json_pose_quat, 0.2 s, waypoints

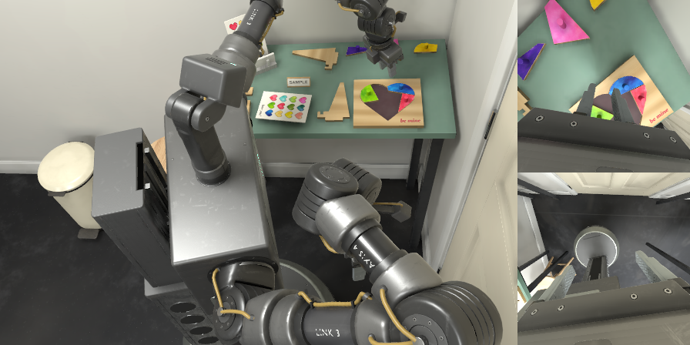R 276 -155 257, 0 0 -100, 0 -100 0, 110. L 535 453 64, 22 9 -97, 38 -92 0, 30. Base. Camera 173 -572 1152, -4 57 -82, 98 -14 -15
{"right": {"position": [0.276, -0.155, 0.257], "rotation": [0.001, -1.000, 0.000, 0.000], "gripper": 0.110}, "left": {"position": [0.535, 0.453, 0.064], "rotation": [0.022, -0.974, -0.194, -0.118], "gripper": 0.030}, "base": [0.000, 0.000, 0.000]}

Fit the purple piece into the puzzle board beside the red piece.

{"right": {"position": [0.276, -0.155, 0.258]}, "left": {"position": [0.518, 0.508, 0.064], "rotation": [0.036, -0.952, -0.273, -0.135]}}
